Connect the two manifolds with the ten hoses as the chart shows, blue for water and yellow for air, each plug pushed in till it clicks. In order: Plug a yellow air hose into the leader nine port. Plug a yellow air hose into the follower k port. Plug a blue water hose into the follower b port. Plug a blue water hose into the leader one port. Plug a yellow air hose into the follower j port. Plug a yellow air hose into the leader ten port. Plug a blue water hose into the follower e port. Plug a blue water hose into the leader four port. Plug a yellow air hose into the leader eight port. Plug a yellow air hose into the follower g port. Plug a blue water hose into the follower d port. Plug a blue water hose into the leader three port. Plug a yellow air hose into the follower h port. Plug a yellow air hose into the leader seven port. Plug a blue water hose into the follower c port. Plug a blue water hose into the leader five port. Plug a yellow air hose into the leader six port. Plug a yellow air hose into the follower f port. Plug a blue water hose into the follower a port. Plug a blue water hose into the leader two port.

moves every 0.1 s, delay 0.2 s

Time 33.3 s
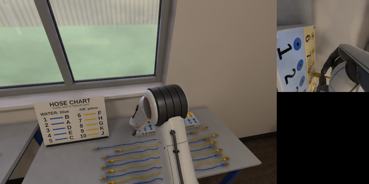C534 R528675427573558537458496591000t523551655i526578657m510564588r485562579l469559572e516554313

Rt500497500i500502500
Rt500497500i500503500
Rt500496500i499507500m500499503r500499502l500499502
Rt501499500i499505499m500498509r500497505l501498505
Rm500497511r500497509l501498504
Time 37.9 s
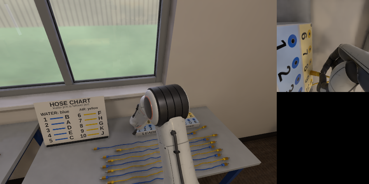C534 R529672428574556537458495591000t524557654i526575657m509564589r486561580l469559572e516553314

hold
R501502498t503520489i504481488m500500501
R500499498t501511493i502490493m500500503r500499502l501499502
R497496497t500496499i499505498m500499507r500497509l501498505
R493492495t500488500i499513500m500498514r500497512l501497510
R486485493t500487501i498514501r500498509l501498509
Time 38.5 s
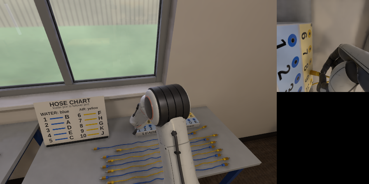C534 R529672428574556536458497591000t525557655i526575657m509564590r486561580l469559573e517553312

R481480490t500491501i499509501r500499506l500499505
R481478490t500497500m500500503l500500503
R484479489500500500500
R485475486
R485469481t500501500
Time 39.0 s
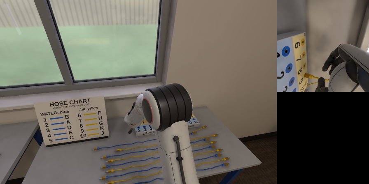C534 R522665424574556537458496591010t524544655i525589657m509562604r486557593l470556583e515549306

R492470473
R500477467
R505485470
R505492477
R504497487
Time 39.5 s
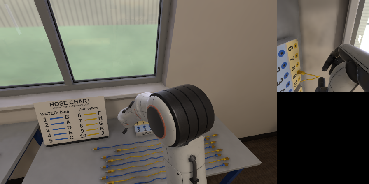C534 R516650412574556538457496590010t524544654i525590656m509562605r486557594l470556585e518541290

hold
hold
hold
hold
hold
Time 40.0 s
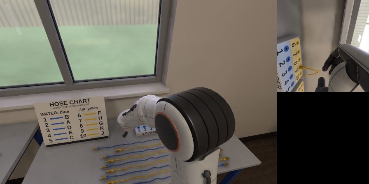C534 R517648406574556537457496590010t524544654i525590656m509562605r486557594l470556585e520539285

B497499500
B487498500
B474495500
B461493500
B451491500
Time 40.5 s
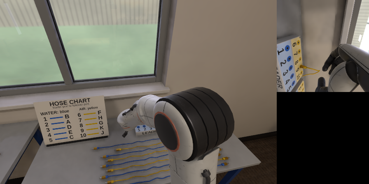C534 R517649405574556537458497591010t524545654i525590656m509562605r486557594l470556585e520539284

B445490500
B441489500
B440489500
B443490500
B450491500
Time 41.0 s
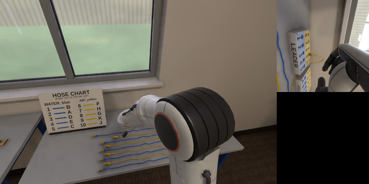C534 R517648405574556537458497591010t524545654i525590656m509562605r486557594l470556585e520539285

B458492500
B470494500
B483497500
hold
hold
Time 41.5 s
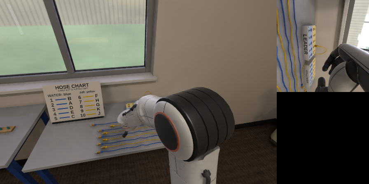C534 R517648406574556537457496590010t524545654i525590656m509562605r486557594l470556585e520539286

hold
hold
hold
R510498506501501501500
R520497514501502503500
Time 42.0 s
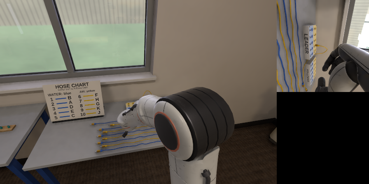C534 R517648406574556537458496591010t524545654i525590656m509562605r486557594l470556585e520539285

R527500518503506507500
R528503519505509510500
R527505519507511512500
R526505517507511512500
R524507515507511512500
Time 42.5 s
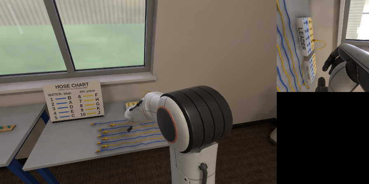C534 R525649412572560534464491593010t524545654i525590656m509562605r486557594l470556585e522540289

R523507515507511512500
R521506514507511512500
R521506513507511512500
R520506513507511512500
R519507512507511512500
